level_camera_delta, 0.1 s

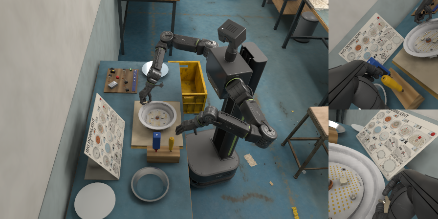R -52 1332 1269, 12 96 -25, -80 -6 -60, 9, tips 15 24 90, 15 55 92, 5 36 62, -8 33 55, -18 33 50. L 179 1173 920, 0 100 0, 99 0 -15, 81, tips 13 10 103, 18 -89 104, 3 -90 105, -11 -90 102, -24 -88 86. Base. Camera 1410, 4 74 68, 100 -5 0

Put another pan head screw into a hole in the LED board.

R500500499481500485500t500499500i501500500m500500499r500500499l500500499 L500500500 B500500500
